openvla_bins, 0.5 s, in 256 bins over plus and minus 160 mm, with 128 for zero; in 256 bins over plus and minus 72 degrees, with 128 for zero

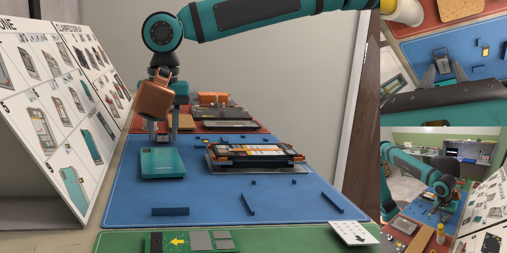R -62 17 761, -2 96 26, 100 0 9, 41. Camera 240, 3 -96 -26

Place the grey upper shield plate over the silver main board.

128 128 128 128 128 128 73
